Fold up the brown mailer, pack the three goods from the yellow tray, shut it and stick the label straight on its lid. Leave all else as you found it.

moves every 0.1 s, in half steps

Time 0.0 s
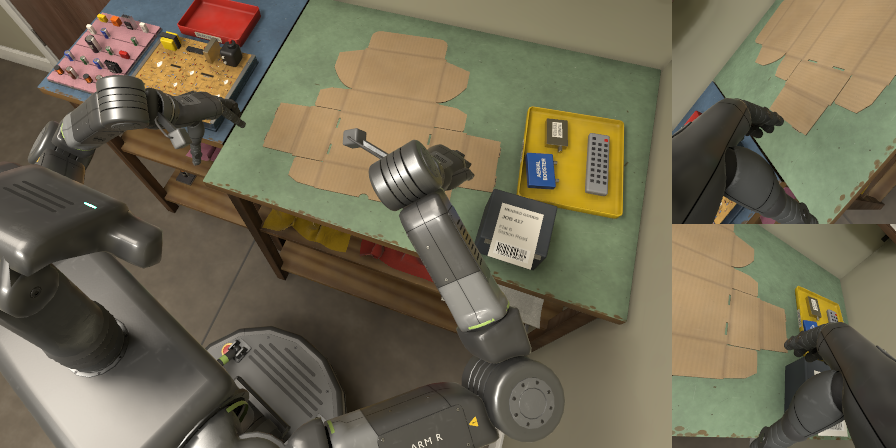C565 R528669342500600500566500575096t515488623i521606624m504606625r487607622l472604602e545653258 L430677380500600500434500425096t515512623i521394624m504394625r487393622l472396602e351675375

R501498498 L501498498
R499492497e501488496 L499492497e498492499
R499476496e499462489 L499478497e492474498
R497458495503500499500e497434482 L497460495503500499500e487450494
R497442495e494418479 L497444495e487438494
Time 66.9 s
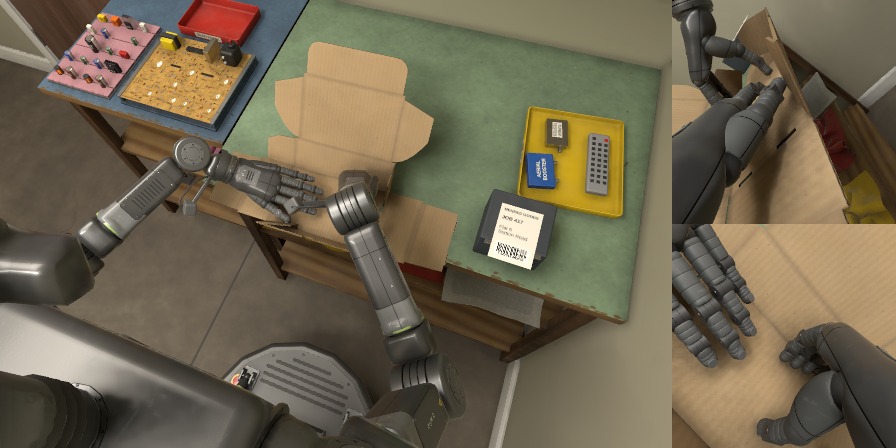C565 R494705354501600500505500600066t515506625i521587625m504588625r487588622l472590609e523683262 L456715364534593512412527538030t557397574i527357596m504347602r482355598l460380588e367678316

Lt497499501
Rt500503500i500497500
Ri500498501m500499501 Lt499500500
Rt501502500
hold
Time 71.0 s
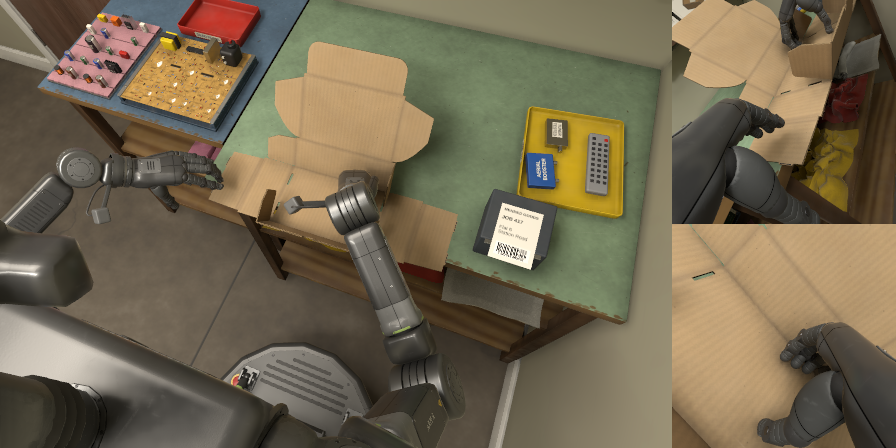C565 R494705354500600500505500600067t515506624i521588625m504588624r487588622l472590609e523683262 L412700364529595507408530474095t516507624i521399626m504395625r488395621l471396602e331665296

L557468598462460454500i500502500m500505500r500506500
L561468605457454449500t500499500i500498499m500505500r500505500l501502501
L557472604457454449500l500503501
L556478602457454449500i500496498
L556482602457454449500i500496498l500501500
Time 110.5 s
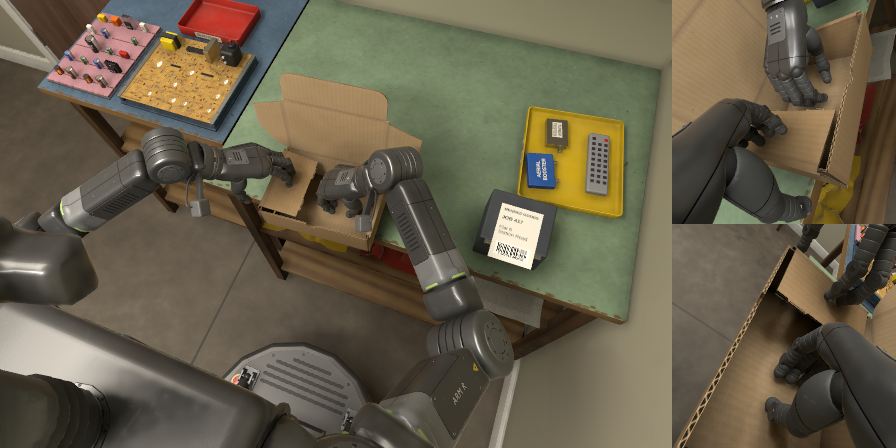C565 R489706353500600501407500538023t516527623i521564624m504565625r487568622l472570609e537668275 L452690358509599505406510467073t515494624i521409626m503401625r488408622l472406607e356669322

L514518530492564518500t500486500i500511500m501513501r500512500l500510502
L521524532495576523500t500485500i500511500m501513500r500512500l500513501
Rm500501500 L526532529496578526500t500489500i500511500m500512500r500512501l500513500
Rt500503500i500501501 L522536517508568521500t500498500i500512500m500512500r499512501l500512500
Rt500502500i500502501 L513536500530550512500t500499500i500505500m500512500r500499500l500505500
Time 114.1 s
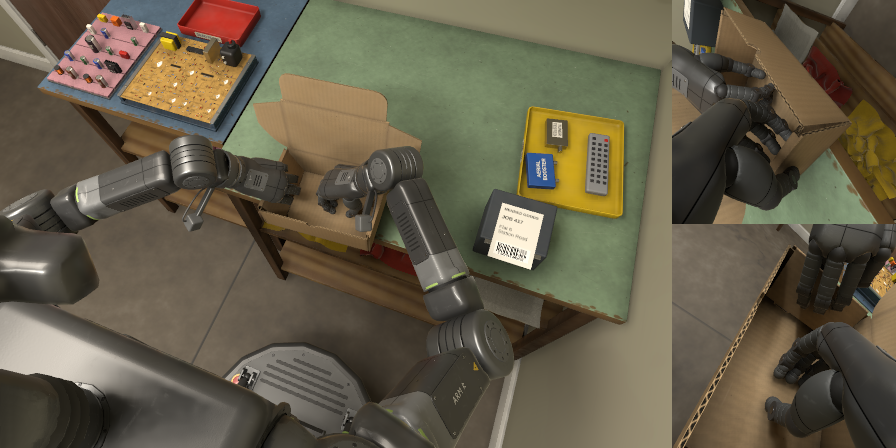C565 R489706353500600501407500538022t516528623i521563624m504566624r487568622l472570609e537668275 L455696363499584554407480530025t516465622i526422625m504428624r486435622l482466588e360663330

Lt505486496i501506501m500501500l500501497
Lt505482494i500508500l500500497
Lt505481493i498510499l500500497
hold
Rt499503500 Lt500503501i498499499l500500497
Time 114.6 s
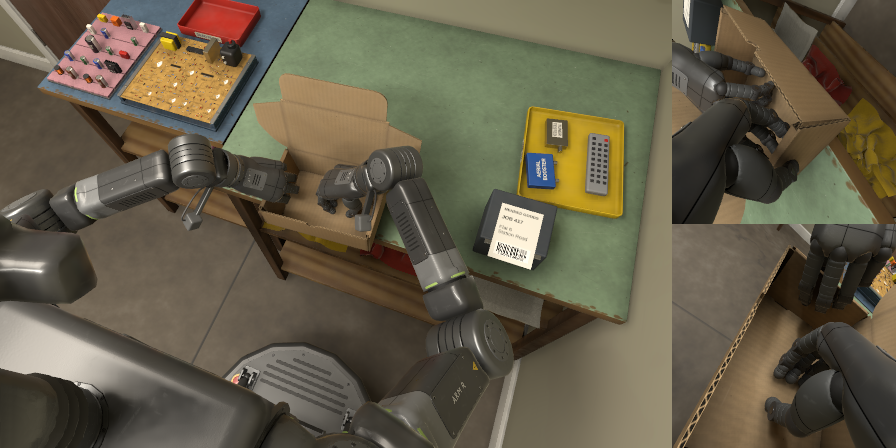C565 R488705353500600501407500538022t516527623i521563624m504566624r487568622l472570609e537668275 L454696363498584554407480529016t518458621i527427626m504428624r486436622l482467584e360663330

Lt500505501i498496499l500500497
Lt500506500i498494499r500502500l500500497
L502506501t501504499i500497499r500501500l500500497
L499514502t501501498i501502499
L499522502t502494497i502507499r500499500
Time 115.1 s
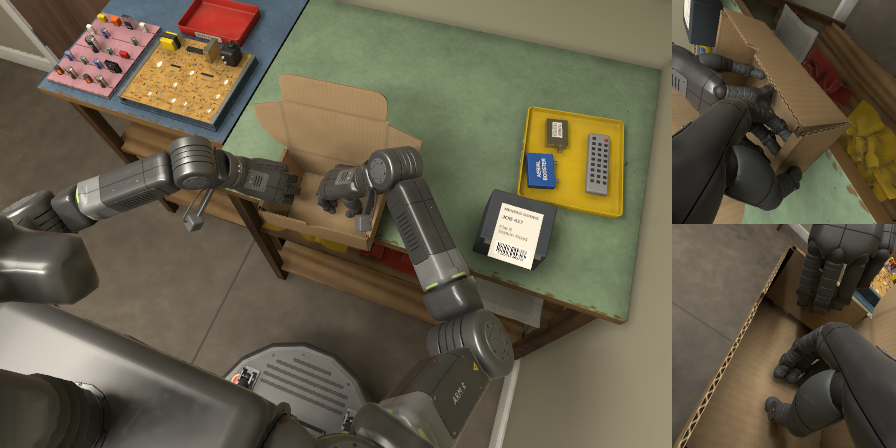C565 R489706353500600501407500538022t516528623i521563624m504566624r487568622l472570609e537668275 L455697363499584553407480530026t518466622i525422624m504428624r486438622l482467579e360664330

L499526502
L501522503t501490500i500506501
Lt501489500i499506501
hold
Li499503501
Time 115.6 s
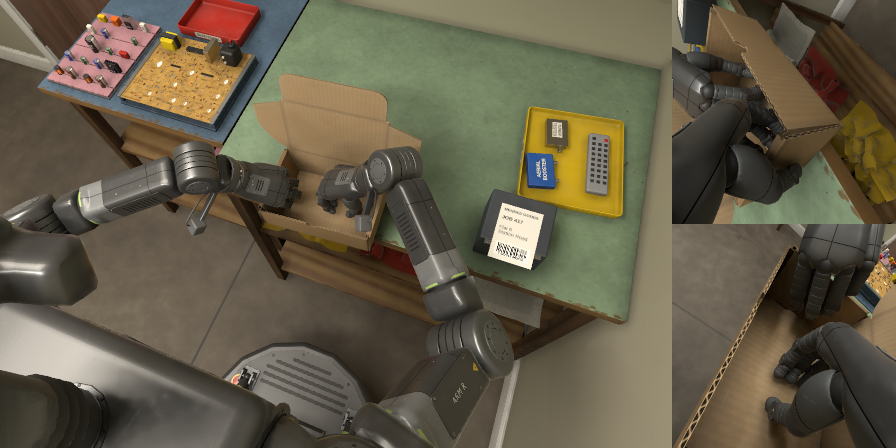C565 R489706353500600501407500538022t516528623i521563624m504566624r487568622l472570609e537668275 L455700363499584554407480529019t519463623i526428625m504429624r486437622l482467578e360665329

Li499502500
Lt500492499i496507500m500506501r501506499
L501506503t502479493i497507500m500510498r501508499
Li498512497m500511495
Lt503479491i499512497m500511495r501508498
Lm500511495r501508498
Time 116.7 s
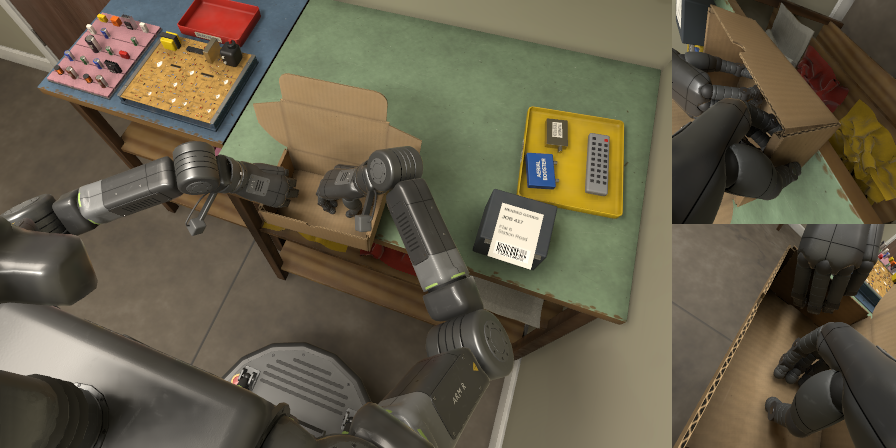C565 R489706353500600501407500538022t516528623i521563624m504566624r487568622l472570609e537668275 L454700363499584554407480530007t519460624i523436625m503440621r487442622l482467578e360665329

hold
hold
L504496501
L504488501
L504488501
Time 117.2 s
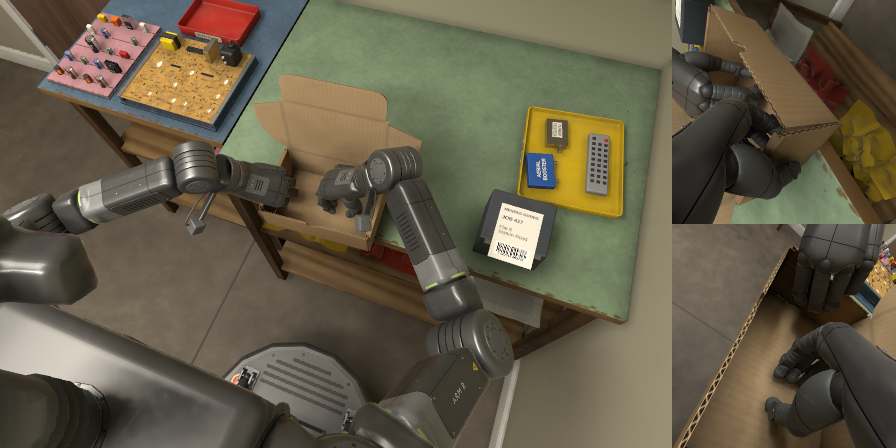C565 R489706353500600501407500538022t516528623i521563624m504566624r487568622l472570609e537668275 L454700363498585553407479530005t519459624i523438625m503441620r487442622l482467578e360665329

hold
hold
Lt501480491i498512496m501510494r501508496
Lt501479490r502511495
Li498511496
Li498509497r502511495
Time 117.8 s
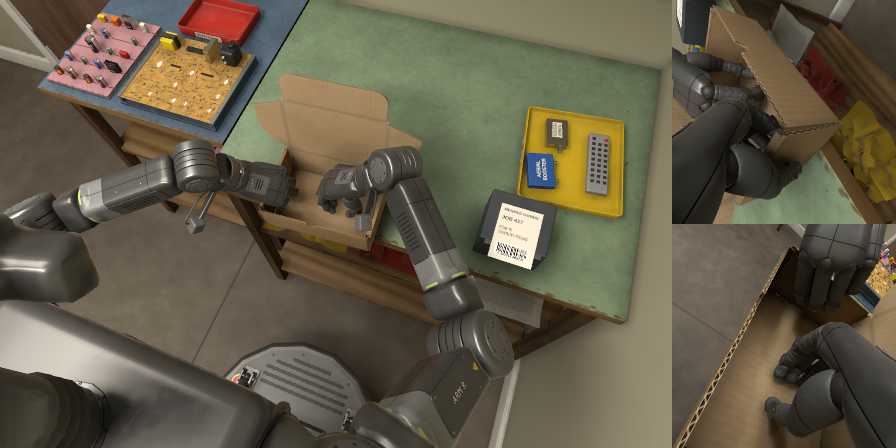C565 R489705353500600501407500538022t516528623i521563624m504566624r487568622l472570609e537668275 L454700363499585553407479530004t520460624i522440624m503443619r488444621l482467578e360664329

Lt501477489i498508497r501511495
hold
Lm501508496
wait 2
Lt497503500i500498500m500501502r500499500
Lt496504500i500497500m500502502
Lt496505500i500496501m500503502
Lt498501500i500499501m500504500r500501500
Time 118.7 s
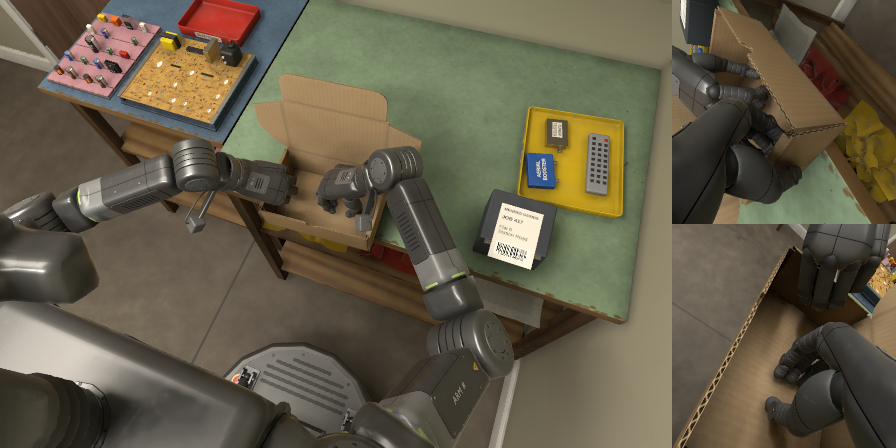C565 R489706353500600501407500538022t516528623i521563624m504566624r487568622l472570609e537668275 L455699363499584554407480530009t518464624i521439624m504442622r487444621l482467578e360664330

Lt500498499i500501500m500504497
Lt501496499m499502497
R499524496499500502500 Lt501495500m499500498
Lt502493500i500501500m500500498
Lt504492500m501500498
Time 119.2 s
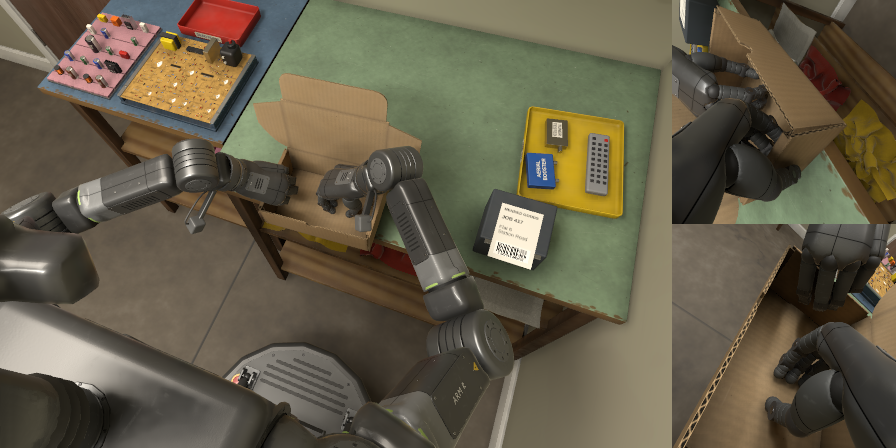C565 R489706353500600501408500538022t516528623i521563624m504566624r487568622l472570609e537668275 L455699363499584554407480530007t517463625i521439625m503442621r487444622l482467578e360664329

Lt505491498m502501497
Lt505491497m502503498r501502499
Lt504494497m502504499r501503499
hold
L502506501
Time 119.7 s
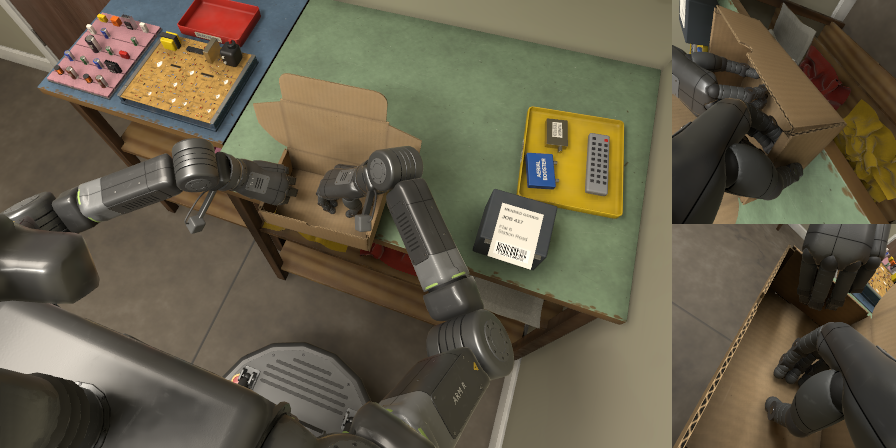C565 R489706353500600501408500538022t516528623i521563624m504566624r487568622l472570609e537668275 L455699363499584554407480530006t520462624i521439625m505443620r488444621l482467578e360664329

L500516500t501500499m498501501r499500500
L500524500m498500502r499500500
L499530502t501498499m498500502
L499524502t501496499m498501502
Lt500495499m499502500
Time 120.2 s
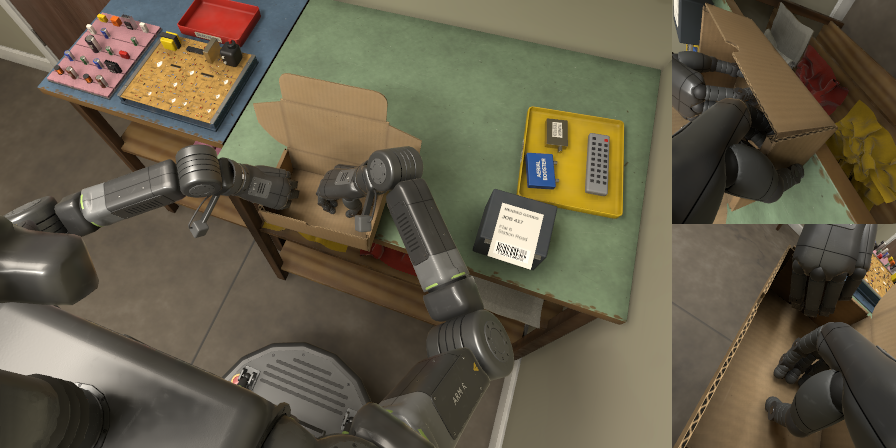C565 R489705353500600501408500538022t516528623i521563624m504566624r487568622l472570609e537668275 L455703362499584554407480530008t520464624i521439625m502443622r487444622l481467577e360666328

Lt500493499m500502499l501500503
hold
hold
Lt500490497i500506500m502510494l502499500
Lt502476490i500512496l501499499
Li499512496
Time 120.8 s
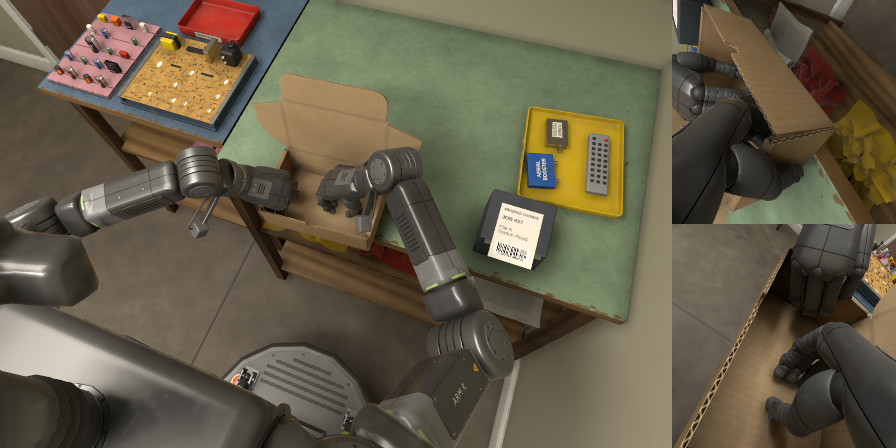C565 R489705352500600501408500538022t515528623i521563624m504566624r487568622l472570609e537668275 L455703362499584554407480530004t520463625i522443625m503445621r487444621l481468577e360666328

Lt502476490i499512495
Ll501500501
Ll502500503
Lm501507496
Ll503500502
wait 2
Lt495502500i498505499m499496503r501498500l501499500
Lt493503500m499495504
Lt492504500l500499500
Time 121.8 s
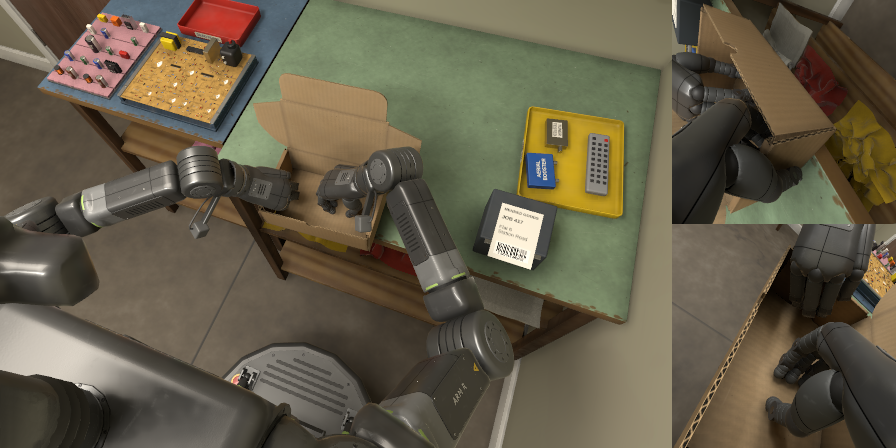C565 R489706352500600501408500538022t515528623i521563624m504566624r487568622l472570609e537668275 L455703362499584554407480530009t516466625i520444625m503441624r488443621l480468576e360666328

Lt493502500i499506499m500498501l501500501
Lt496499500m500502499l502500503
Lt499495499i501506499m501502498l503499503
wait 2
Lt503493499i500499500m500501500l503498500
Lt504490498l502498501
Lt505487496
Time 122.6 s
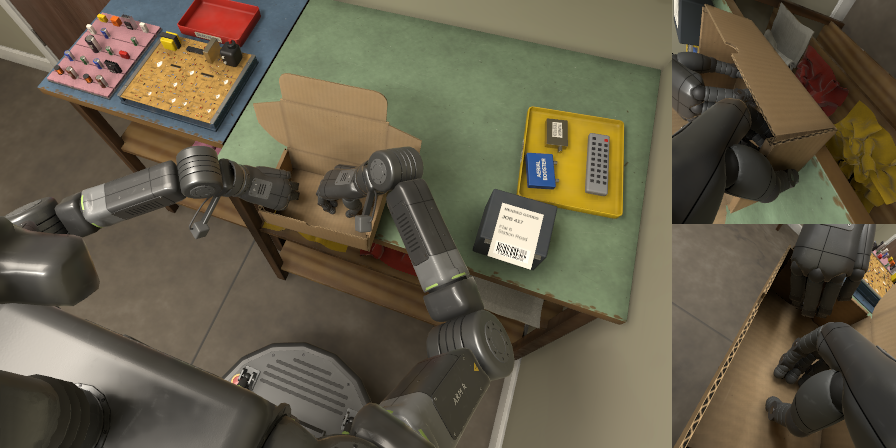C565 R489705352500600501408500538022t515528623i521563624m504566624r487568622l472570609e537668275 L455703362499584554407480530007t513465625i521443626m504443622r488442621l481468576e360666328

L496508505t506487496i500501499l501499502
Lt506487495i500503498l501500503
L497514503i499505498
L497524503
L497528503
Lt502498501i501502501l502499501
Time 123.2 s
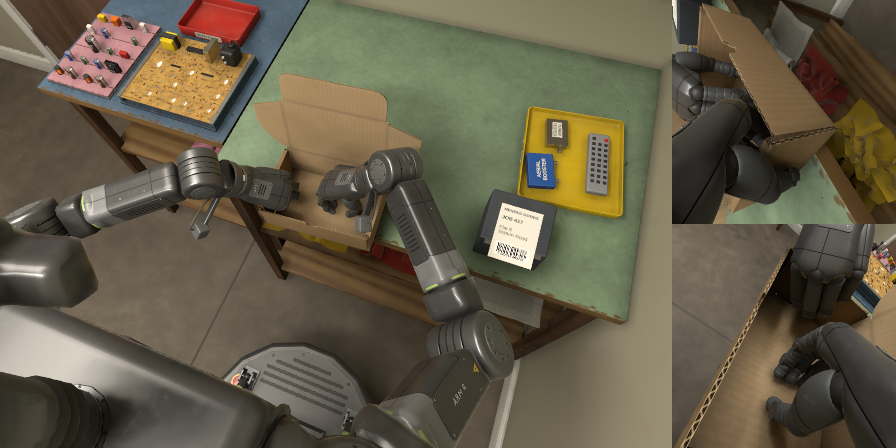C565 R489705352500600501408500538021t515528623i521564624m504566624r487568622l472570609e537668275 L455703363499583555407480530007t515465624i520444625m504443622r488442621l481469576e360666328

Lt502497500i501504500l502498503
Lt503494500l503498505
Lt502491498l503497506
Lt502489498l502496507
Lt502488497i499502499
Lt504478492i499504498m501511494l501496507
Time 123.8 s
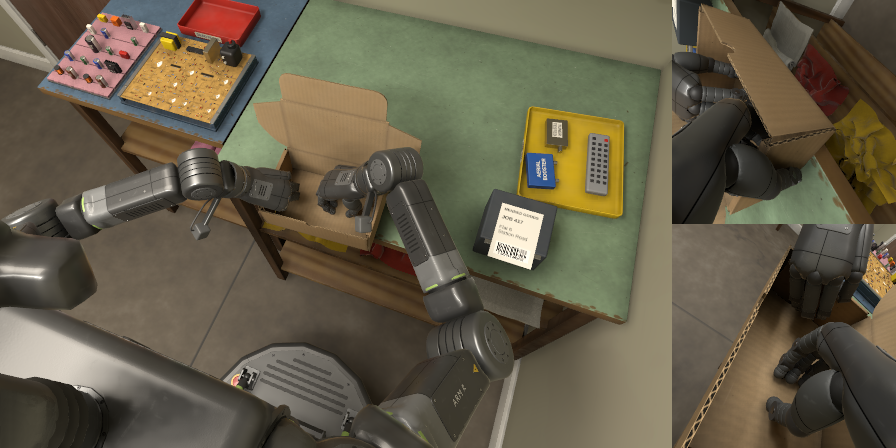C565 R489706352500600501408500538021t515528623i521563624m504566624r487568622l472570609e537668275 L455703362500583555407480530007t516465626i522444626m504444622r488442621l480469574e360666328

Lt505471488i499506498l501496507
Lt505472488m501510493
Li500506498m501510494
Ll501496506
hold
R501524498 Ll502497506
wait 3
R501486498 L495512503
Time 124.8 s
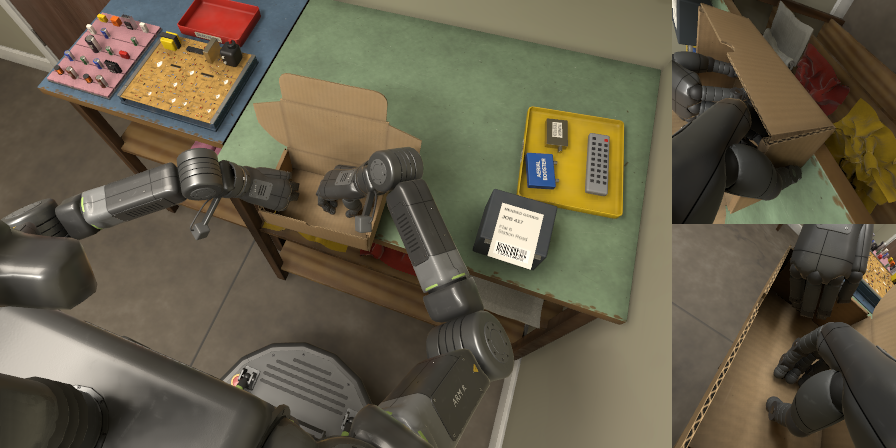C565 R489706352500600501407500538021t515528623i521563624m504566624r487568622l472570609e537668275 L455704363500583556407480530004t517464625i522444626m505446621r488442621l480467574e360666328

R501450498 L496502505
R499422502t501500500i500501500 L505500518495500503500
R500420500t500496501i500504501m500502501 L513502533496502501500
R501430498 L522502545498504499500
R507434498500504500500 L523502547498504499500l502501501
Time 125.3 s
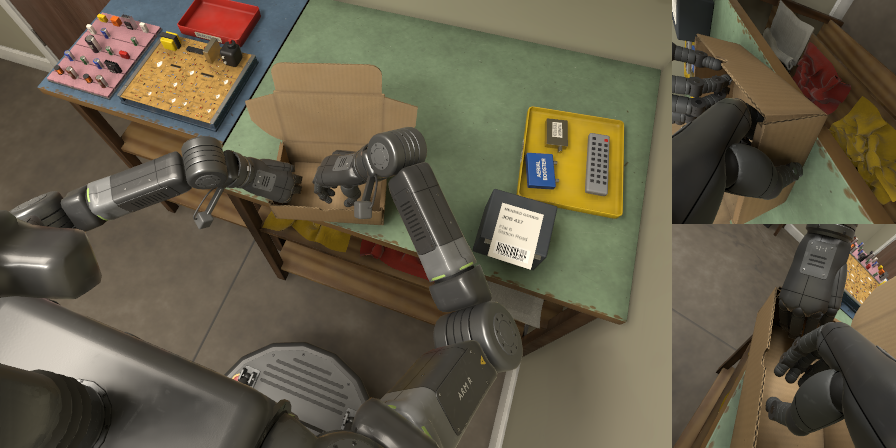C565 R488692352499600501407499538025t515527624i521567625m504567625r487568622l472570609e540664277 L457703367500584554407480532003t520462624i522441627m505446621r488442621l481467576e363665330

R537446491500520500500 L523502547498504499500l502502500
R571460481501540503500 L519504540l503503499
R596472474501552503500 L512502523500502500500t500476490l502503500
R601472471501556503500 Lm500508495l502502501
R599472472501556503500 Lt499476490l501499503
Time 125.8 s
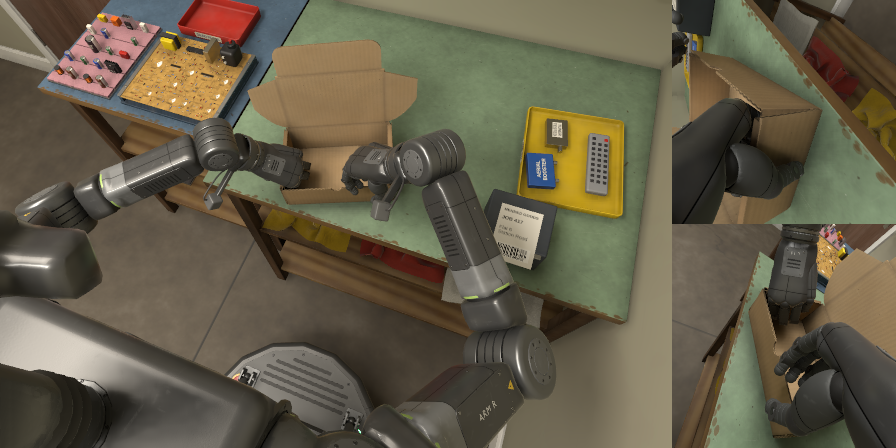C565 R504682348498600502423498564026t515527624i521568625m504568625r487568622l472570609e550662267 L461703375501584554408479534003t521462624i522441627m505448620r488442621l482471576e368664334

R592472474501552503500
R562482484502534501500 L500504500
R528492492500516500500 Lm501508495l500496501
L500504500498500499500m501509494
Ll500496501
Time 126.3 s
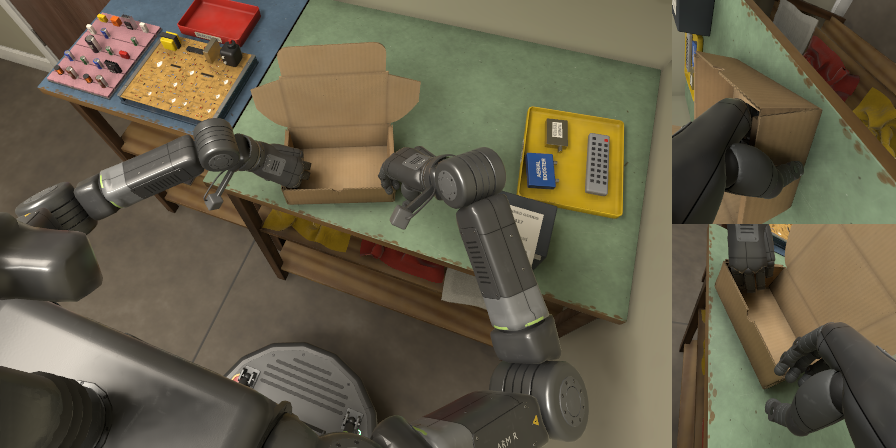C565 R517678345498600503441496581026t515526624i521568625m504568625r487568622l472570609e555660257 L461703375501584554408479534003t521461624i522440627m505447620r488442621l482468576e368664333

Ll500497502
Ll500498503
Ll500500503 B503497505
B511489518
R502500501 B523477536
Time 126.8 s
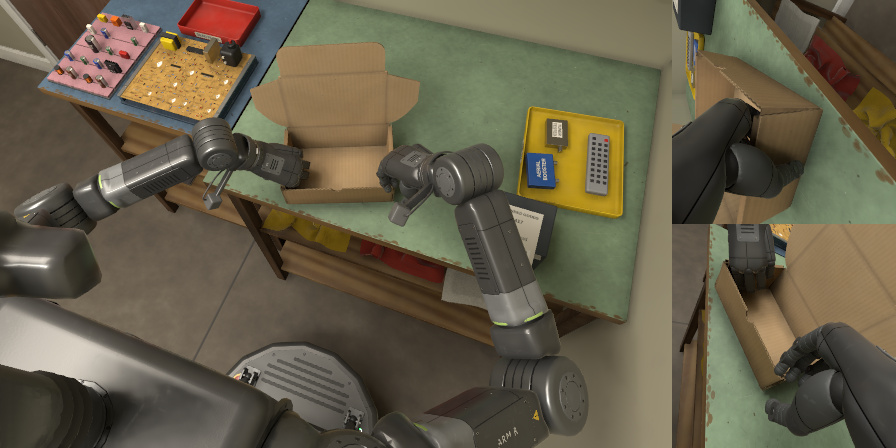C565 R516678347498600503440496580026t515526624i521568625m504568625r487568622l472570609e557660261 L460703376501584554408480532003t521461624i522440627m505446621r488442621l481467577e368664333

B533468552
B539462561
Ll502502500 B539462561
Ll503502500 B533468553
Ll504503499 B524477539
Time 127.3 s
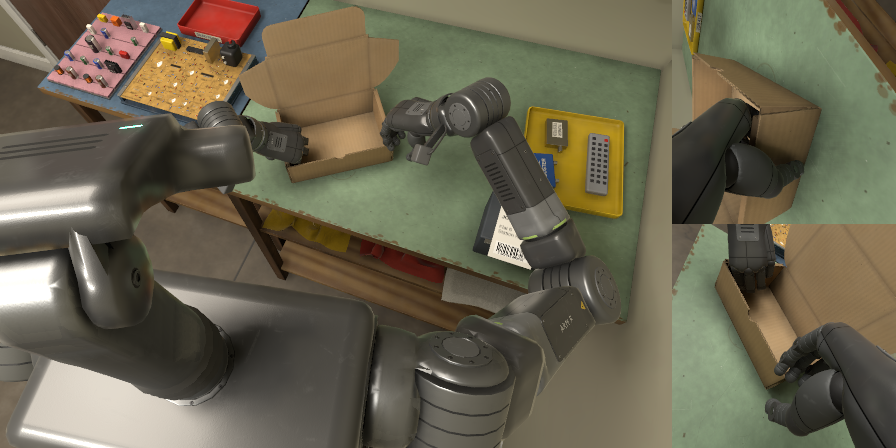C565 R520679372497600502425496566026t515526624i521568625m504568625r487568622l472570609e575660295 L459703389489584553403479514002t522461624i522440627m505447620r488442621l482469576e375664329

Ll503501501 B512488520
Ll502500502
Lm500509495l500497503
hold
hold
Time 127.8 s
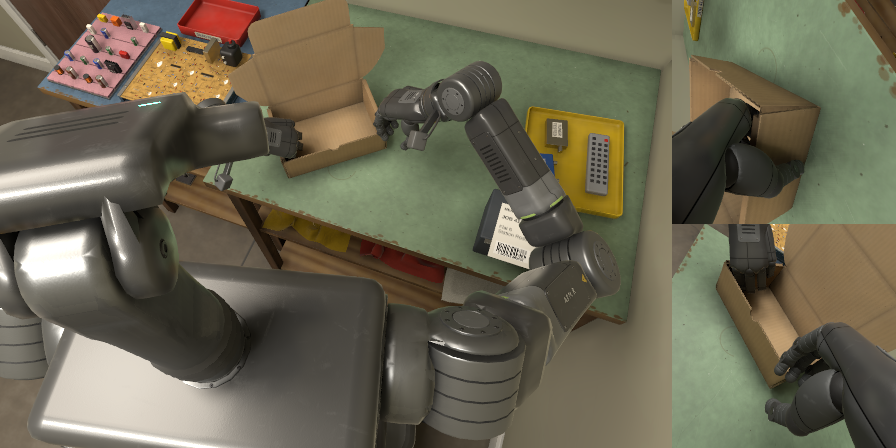C565 R517678375498600503423496564026t515526624i521568625m504568625r487568622l472570609e577660301 L456703391488584552403480510002t522460624i522440627m506446620r488442621l483469577e376664328

hold
hold
hold
hold
L498498499500512500500
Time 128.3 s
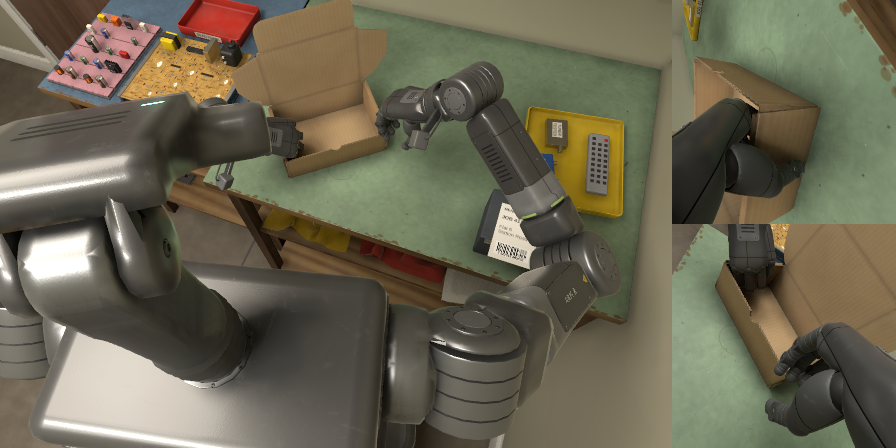C565 R518678376497600502423496564026t515526624i521568625m504568625r487568622l472570609e577660301 L457703391488584552403479510002t522461624i522440627m506447620r488442621l483468577e376664328

L498498499500526500500
L498498499500534500500
L498500499501534498500
L498500499501534498500
L496500499500534500500
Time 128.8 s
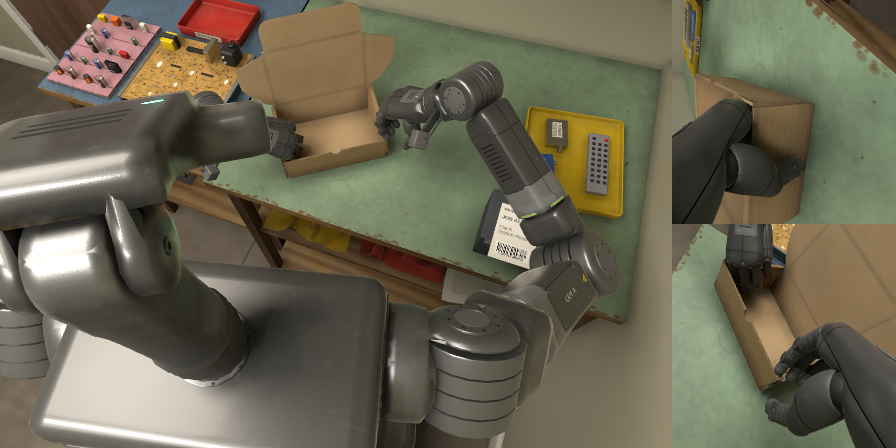C565 R518678376497600502423496564026t515526624i521568625m504568625r487568622l472570609e577660301 L457703391500584554408479533002t523459624i522439627m506447620r488442622l483468577e375661330

L498500499500536500500
L498500499498534499500
L499500497498522499500
hold
L501500498500502500500
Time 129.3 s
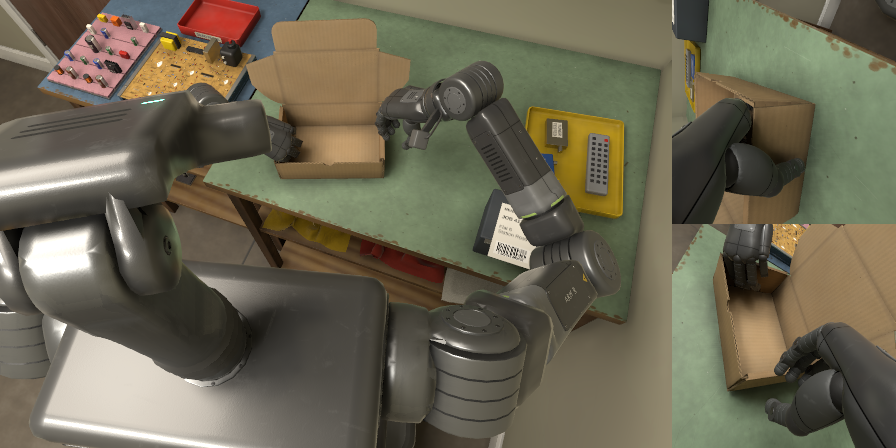C565 R518678376497600502423496564026t515526624i521568625m504568625r487568622l472570609e577660301 L457703391512584553417479552002t523459624i522439627m506447620r488442621l483468577e375659331

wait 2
Lt498489496i500506498m500505497l499500500
Lt500501500i500501500m500501500l500500499
Li500499500m500499500r500499500l500499500
L499498497t500501500i500498500m500498500r500498500l500499501
Lt499501500i500497500m500497500r500497500l499499502
Lt499503500i500497500m500496501r500496500l498498505
Lt495512500i499492499m500487503r500492500l494484523
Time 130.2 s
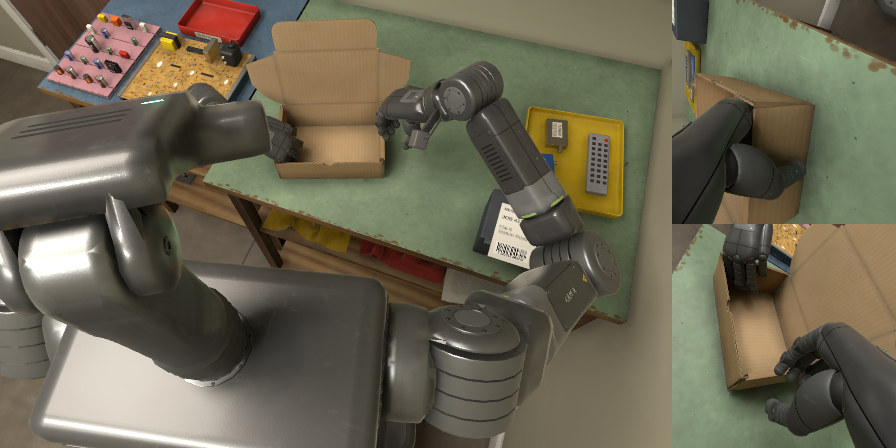C565 R518678376497600502423496564026t515526624i521568625m504568625r487568622l472570609e577660301 L457703391512584552417479552009t524463624i522435627m506444621r488439621l482467577e375659331

Lt493512500i499492498m499487503r500493500l491466530
Lt493508500i499495498m498490503l490459529
Li500501499m498497502l495465515
L502492501496490499500i500504500m499501501l499490502
L503480499494470498500t499500500l501502499
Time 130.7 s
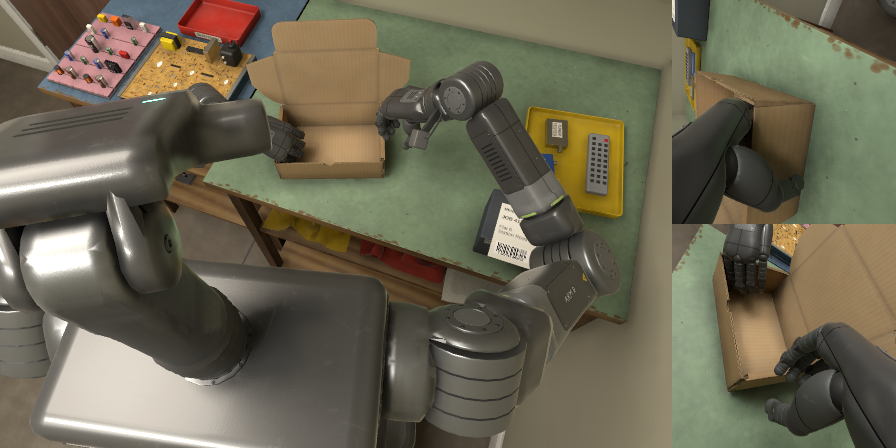C565 R518678376497600502423496564026t515526624i521568625m504568625r487568622l472570609e577660301 L457703391511585552416480551028t516474624i521431625m504431625r488432622l472426610e375659331

L503470497490452499500
L504466495488444498500
L503466497488444498500
L505468497489444496500
L502454501479454493500
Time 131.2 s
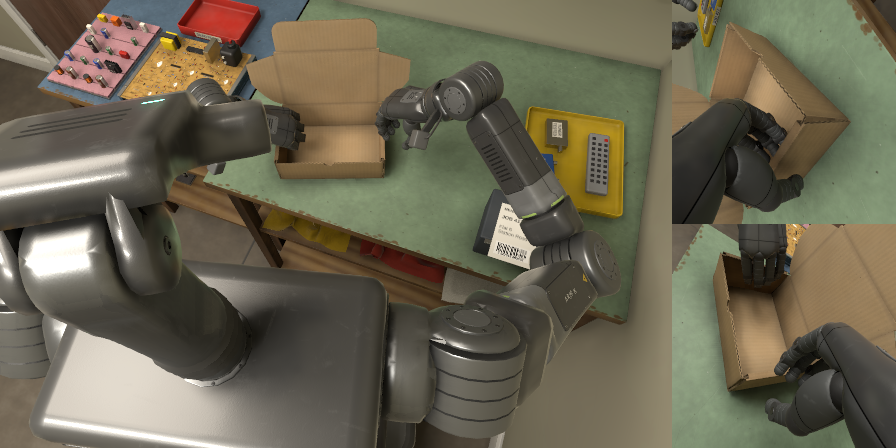C565 R518678376497600502423496564026t515526624i521568625m504568625r487568622l472570609e577660301 L457695391490590543402485509026t515474624i521433625m504432625r488432622l472430609e376659332

L499426504464472487500
L489420507456490480500
L481452507455498475500
L473488506460500475500
L468504507462500475500
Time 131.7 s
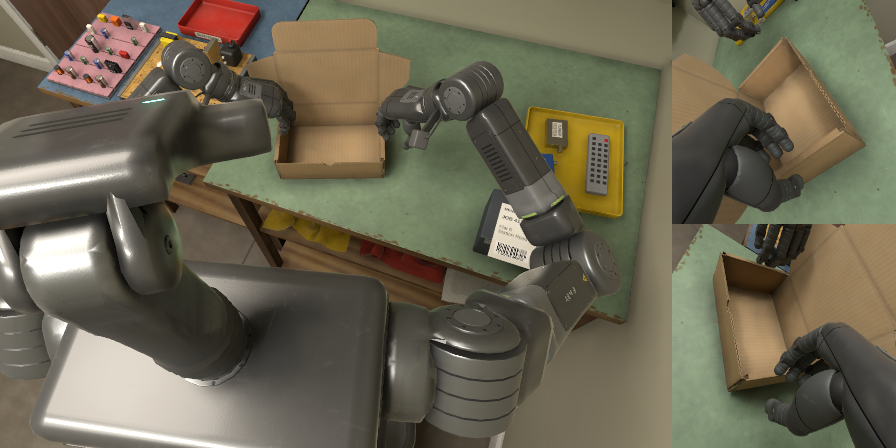C565 R518678376497600502423496564026t515526624i521568625m504568625r487568622l472570609e577660301 L455685391501599513400501503026t515474624i521433625m504432625r488432622l472430609e377655336

L474512504471500480500
L485520502483500488500
L496526499
L500528500
R501498498 L499530497
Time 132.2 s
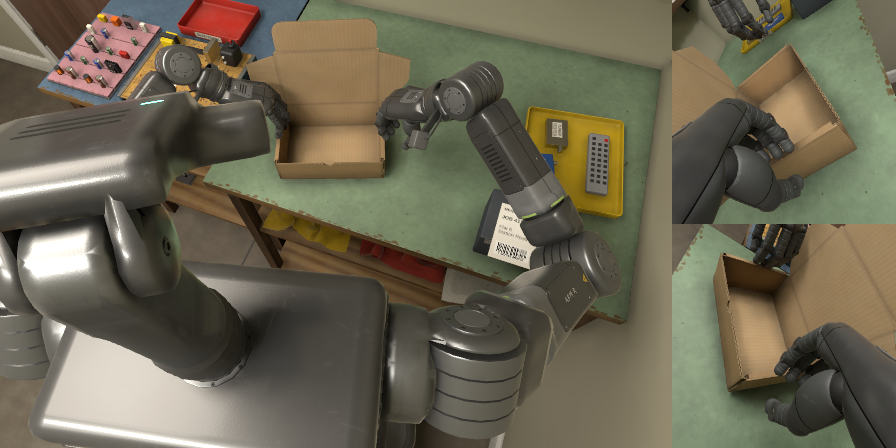C565 R518678376497600503423496564026t515526624i521568625m504568625r487568622l472570609e577660301 L452688391512599500401512503025t515474624i521434625m504433625r488432622l472430609e378657335

L496538499
L494542498
L494542498m499499501
Li500497502
Lm499498502
Li500496503
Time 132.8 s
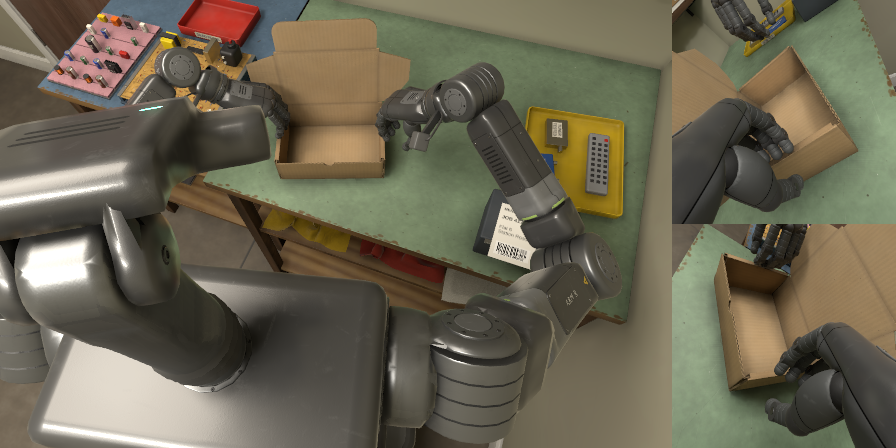C565 R518678375497600503423496564026t515526624i521568625m504568625r487568622l472570609e577660301 L452689391514599500401514503024t515474624i521435624m504434624r488432622l472430609e378658334

Li501495503
hold
R505500506t500497500i500503500m500503500r500503500l500503500 L494538500t500502500i501492502m500495502r500498500l500498501
R526502510t500491500i500508500m500508500r500509500l500509500 L494518498i500491502m500494502
R551506516500504500500t500486500i500513500m500513500r500514500l500513500 L494492498i500491502
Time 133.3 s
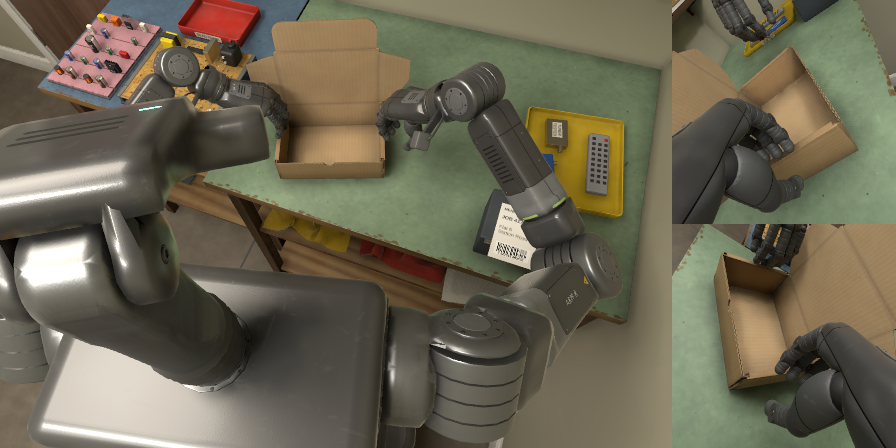C565 R519678376497600503423496564032t515523624i521571625m504571625r487571622l472573609e577660301 L452688391514599500401514503028t515475624i521433625m504431625r488431622l472428609e378657334

R569508520500520500500t500483500i500516500m500515500r500516500l500516500 L499468497i500492502
R574506517500540500500i500512500m500512500r500512500 L499450497501496504500
R572504512501560503500 L478452491501474503500i500503499m500501499
R572504512501572503500l501501500 L454472481501450503500i500505498m500502499
R570506512502578501500 L436488476499436504500m500502499
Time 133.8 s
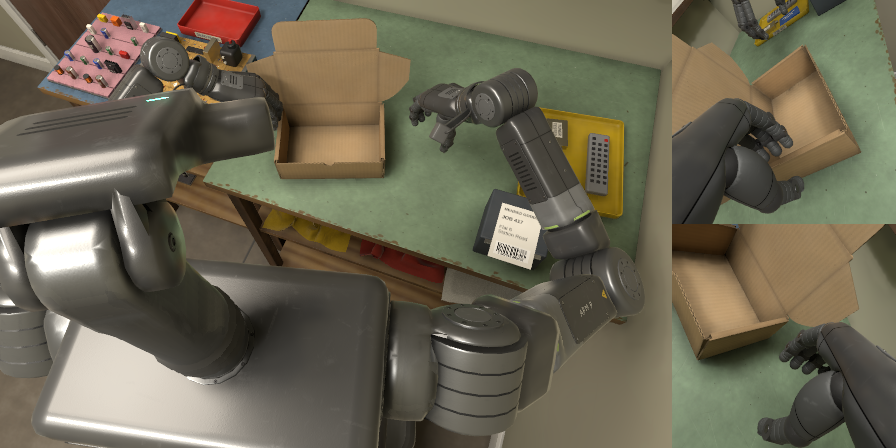C565 R535680380497600503444496583065t515507624i521587625m504587625r487588622l472589609e583660293 L449681391511599500401511493033t515475624i521427627m504429626r488430622l472428610e372655332

R569506515502578501500 L434492477499432502500i500502499m500502499
R569506515502578501500 L437492480497432501500
R572508517502578501500 L440492479499432502500
R572506517500578500500 L440490479497432501500
R572506517500578500500 L438490478499432502500
